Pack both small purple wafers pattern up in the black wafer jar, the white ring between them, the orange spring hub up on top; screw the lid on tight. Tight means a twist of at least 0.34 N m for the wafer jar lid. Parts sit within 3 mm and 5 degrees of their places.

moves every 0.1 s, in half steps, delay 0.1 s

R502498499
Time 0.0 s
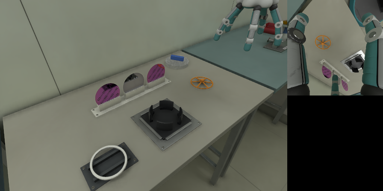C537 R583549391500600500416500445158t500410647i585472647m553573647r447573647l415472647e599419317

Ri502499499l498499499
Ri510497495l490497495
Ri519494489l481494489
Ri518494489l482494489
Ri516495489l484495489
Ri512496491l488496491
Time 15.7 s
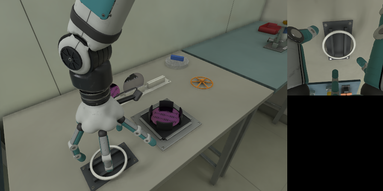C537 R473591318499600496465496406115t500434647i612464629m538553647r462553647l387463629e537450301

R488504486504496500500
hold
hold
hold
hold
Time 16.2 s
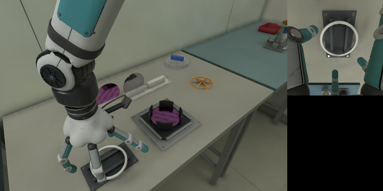C537 R469593314500600500469500405117t500433647i612464629m539553647r461554647l387463629e534453297

hold
R503496501
hold
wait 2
R504508500
R504518500
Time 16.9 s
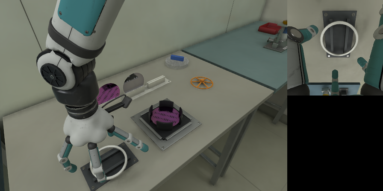C537 R469593314500600500469500405117t500433647i612464629m539553647r461554647l387463629e534453298

R504528498
R502532499t500503500m499499500r501499500
R504530498t500507500m497497500r503496500
R504522500t500506500
R504512500t500503500m497497500r503496500
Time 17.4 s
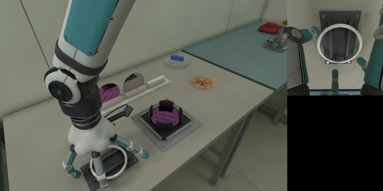C537 R469601314501600500469500405111t500438647i612464630m538552647r462552647l387463629e532458298

Rm498496500r503496500
Rm498496500
R502496499t500501500m498497500
Rt500503500
Rt500501500r501498500
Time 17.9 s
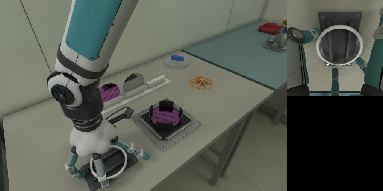C537 R469602314500600500469500405103t500439647i612464630m535548647r466547647l387463629e531459298

Rt500505499i497501503m497496499r503496499l503501503
Rt500508499i494502505m495493499r505493499l506502505
Rm495493499l506502505
Rt500508499i494502505m495491499r504495499l506502505
R502496499t500505500i494502505m498492500r501499500l506502505
R502486499t500504500i494502505m499493500r500501501l506502505
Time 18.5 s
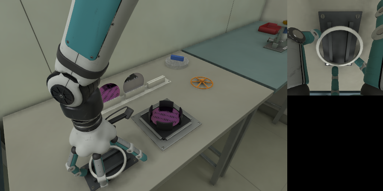C537 R469602314500600500469500405095t500442646i606466635m533548646r470540646l393465634e531459298

R505474502t500503500i496501503m499494500r499502501
R515460510500494500500t500502500i501500499m498495500r499502501l501500500
R530454522500488500500i504499497m498496500r499502500l497499498
R548452538500482500500t500502500l496499497
R564456552500476500500i503499497r499501500l496499497
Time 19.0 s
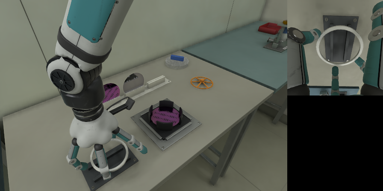C537 R472595317500600500473500404097t500441647i603467638m534548647r470542647l398467638e535453299

R573460560500470500500t500502500i503499497l495498496
R577468563500468500500
R580478564500468500500i503499497l493498494
R581488565500468500500t500502500i503499498m499497500r499501500
R581500565502468499500
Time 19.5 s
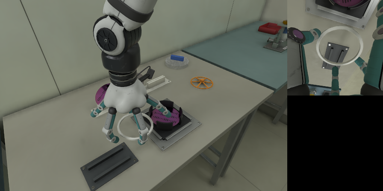C537 R488587331500600500496500400098t500441647i607466634m534548647r469543647l393465635e546441307

R578510565502468499500l497499497
R570516558502470499500
R561518549500476500500i501499499m498496500
R545514533500484500500t500503500r500499500l498499498
R529508521502490499500i500499500
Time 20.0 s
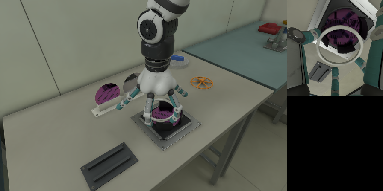C537 R509589349499600500527500404098t500441647i610464632m534548647r468544647l392465634e554440317

R512502509502494499500i499500501l498499498
hold
R502498499
Rt500502500
Ri501500499m499496500
R503504501r500501500l497499497
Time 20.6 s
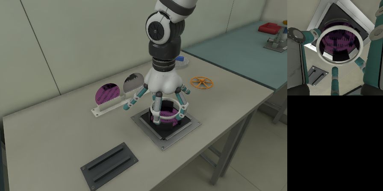C537 R512591351500600500531500405098t500441647i610464632m534547647r468543647l393465634e555440319

R503512501
R503520501
R504524500t500503500m498496500r500499500
R504524500i501500499r501499500l497499497
R503524501t500504500l498499498
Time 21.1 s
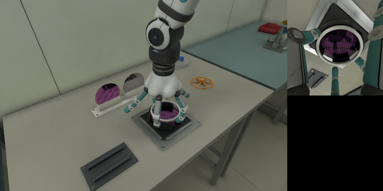C537 R512595352500600500531500405098t500441647i608465633m534547647r468543647l393465635e553443321

R502522499i501500499
R502516499t500502500m498497500l498499498
R504508498t500501500i501500499m499499500l499500499
R503502501t500499500m501500500r499500500
R503500501t500499500m501500500r499501500
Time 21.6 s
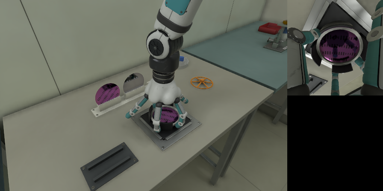C537 R512600352500600500531500405098t500441647i606466635m534548647r469543647l395466636e551447323

Rt500498500m501501500r499502500
Rm501501500r499502500l497499498
Rt500497500m502503500r498503500
Rt500495500i505498496m503504500r495506500l495498496
Rt500497500m502503500r494508500l494498495
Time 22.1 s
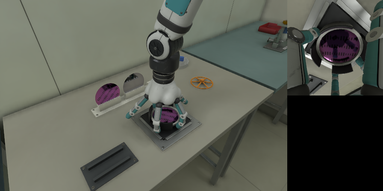C537 R512600352500600500531500405104t500438647i604466637m536550647r467545647l394466636e551447323

Ri507498494l495498495
R502494499i504499496l496499496
R502486499i504499496l497499497
R504472498i503499497l497499498
R504458498i502499498
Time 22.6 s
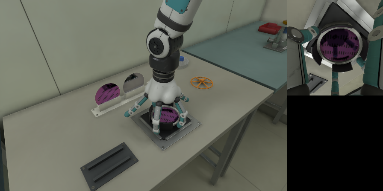C537 R512598352500600500531500405113t500435647i609465633m538552647r462552647l391465633e551446322

R500448500l497499497
R493444504i504499496
R481444510500496500500t500503500i504499496m499498500r502497500
R461450521500492500500t500506500m497495500r504495500l499500499
R447454528500488500500t500509500m495493500r506492500
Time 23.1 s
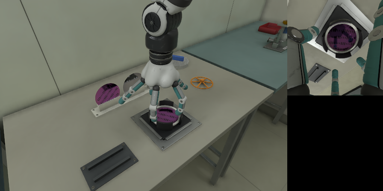C537 R509585353500600500533501406110t500437647i609465633m537551647r463551647l388464630e556439318

R436456532500488500500t500509500m493491500r507491500
R432460534500488500500t500509500m493491500r507490500
R429464536500486500500t500509500m493491500r507490500
R428472539500486500500t500510500m493490500r507490500
R425480538500486500500t500511500m493490500r507490500
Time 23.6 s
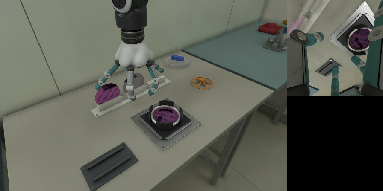C537 R491575363500600500544500410080t500451647i609465633m528539647r472538647l388464629e553442318

R425490538499484503500t500511500m493490500r507490500
R423498539499484503500t500511500m493490500r507491500
R430504538501486502500t500511500m493490500r507491500
R440508532501488502500t500511500m493490500r507490500
R456508524501492502500t500511500m493490500r507490500
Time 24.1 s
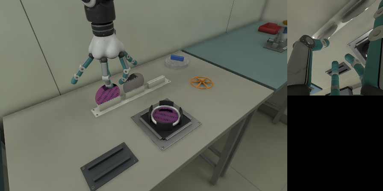C537 R470574373500600500556500417045t500468647i609465633m518524647r482524647l387464629e544456323

R472504515500494500500t500512499m493490499r507490499
R486500508t500507499m496494499r504495499
Rt500506499m497495499r503496499
R502498499501500502500t500501499m499499499r501499499
Rt500504498i502499498m497497498r502497498l502501502
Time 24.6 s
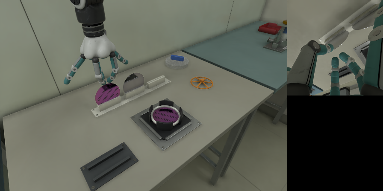C537 R464576376500600500559500419020t500481646i609465633m511514647r490514646l387464629e540466325

Rt500501500i504499496m499499500r501499500l499500500
R502502499i503499497r500500501
R503510501t500502499i502499498m499498499r501498499l503501502
R504518500t500499501i504498496m500500501r500500501l501500500
R504524500m500500501
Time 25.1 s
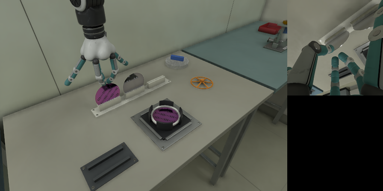C537 R464577376500600500559500419016t500483646i609465633m509513646r491513646l389464631e540466325

R504526500t500501500i502499498m499499500r501499500l498499498
R504524500t500502500i503499497m499498500r501499500l495498496
R504516498t500505500m497496500r503496500
R502504499m497496500
Rt500504500m497496500r503496500
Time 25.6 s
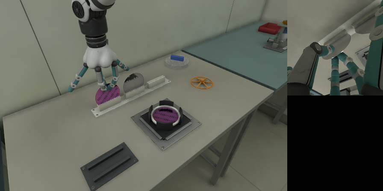C537 R465583376500600500559500419011t500485646i611464631m508510647r492511647l389464630e539470326

Rt500504501m496495500r503496500
Rt500504501m495495502r504496500
Rt500505500m495495501r505494501
Rt500506499
Rt500504498i501500499m495495497r505496497l501500501
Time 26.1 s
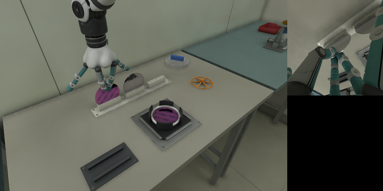C537 R464583376500600500559500419002t500491647i611464631m506506651r493507650l387463629e539470326

Rt500504497i499501501m494494496r505497494l505502504
R504492500i498501502r504497495l506502505
R504480500i498501502l506502505
R504460498l505502504
R504440498500502500500i499500501l505502504
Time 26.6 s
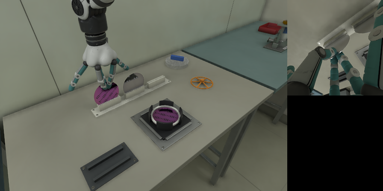C537 R465581376500600500559500419000t500492647i608465634m505505650r493506648l393465634e539469326

R512436496496508497500
R524452494489518492500l503501502
R536472492483526489500i499500501
R542484493478530489500
R543488491477530492500
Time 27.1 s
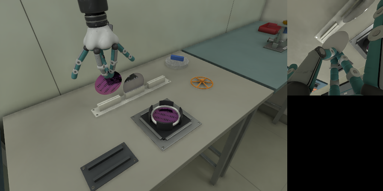C537 R470569374505599491546490412000t500492646i607465634m505505650r493506648l398467638e542463326

R543490491477530492500
R543490491477532492500
R544494490476532493500
R544496490475530495500
R544496490476530497500
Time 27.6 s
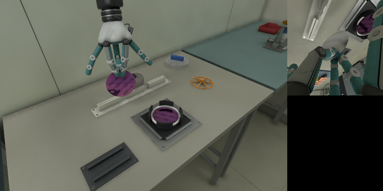C537 R481567371506595468518468407000t500492646i607465635m505505650r493506648l399467638e546462331

R544496490477532499500
R545498491477532499500
R545502491475530500500
R546504489476530502500
R546506489477532503500
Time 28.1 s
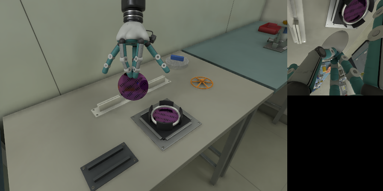C537 R492568368495585448492448415000t500492646i607465635m505505650r493506648l399467638e553460337

R546506489476532506500
R546510489476532506500
R545512491477530508500
R545512491478530510500
R546514489478532510500
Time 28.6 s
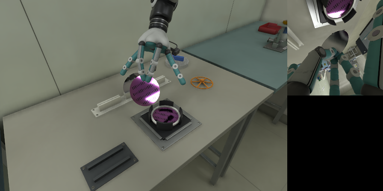C537 R501570365476573437474432431000t500492646i607465635m505505650r493506648l399467638e562457342

R547516486479532511500
R545518487480530513500
R546520489481530515500
R546520489481532515500
R548522488483532516500
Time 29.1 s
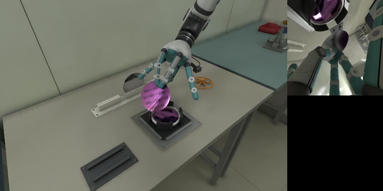C537 R513575362447555435466416458000t500492646i607465635m505505650r493506648l399467638e572457349

R547522486483530516500
R541520487485528515500
R531516490489522513500
R520510494494514510500
R510502497
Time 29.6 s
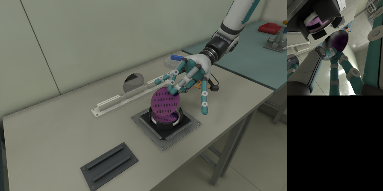C537 R522579360427539444469408476000t500492646i607465635m505505650r493506648l399467638e582462355

hold
hold
hold
hold
R501500497
hold
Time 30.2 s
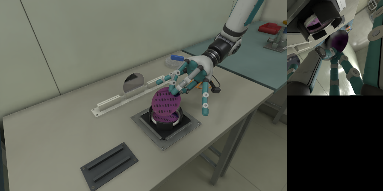C537 R523580360425537446470407478000t500492646i607465635m505505650r493506648l399467638e583462356

hold
hold
R501502497497498499500
R501504497493496499500
R500508496493494499500
R500512496493494499500
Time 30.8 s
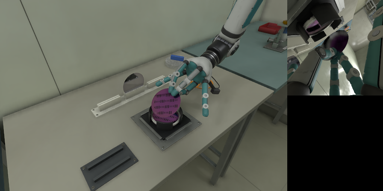C537 R523581359426536443470407480000t500492646i607465635m505505650r493506648l399467638e582464356

R498518496
R498524496
R498524496
R501522497t500502499m496497498r504498498
R502512499t500501499m499499499r501499499
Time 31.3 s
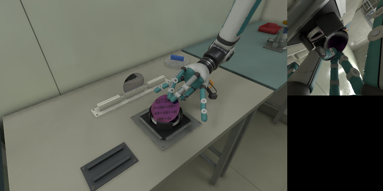C537 R522587358428535440470406482000t500492646i607465635m505505650r493506648l399467638e581470358

R502504499503502496500t500499500m500500499r500501500
R502502499507502492500m501502499
R502502499510502490500t500499500m501502498r499501500
R502504499515502485500t500499500
R503506501520504482500t500496500m502503499r498502500
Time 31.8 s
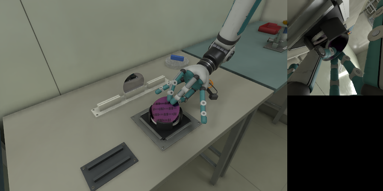C537 R522589359429542444464409477004t500491646i607465635m507506649r492507648l399467638e580469357

R504508498521504480500t500493500i502499498m504507499r497505499l496499497
R504508498523502479500t500493500i504499497r498506499l493498495
R502510499522500477500i504499496m502505499l492497494
R502510499520500473500i504499496r500503500l493498495
R502510499520500473500i504499497l495498496
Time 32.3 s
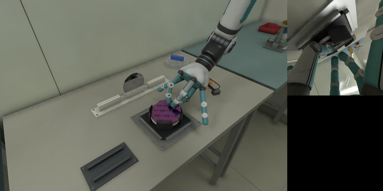C537 R523592359438565455447424462017t500483647i609464632m510513647r490513647l392465633e578458352

R502510499520500473500m499500500
R505508502517500477500
R509504504513500482500l499500499
R512504505509500486500i501499498
R510506506505500493500t500501500i502499498
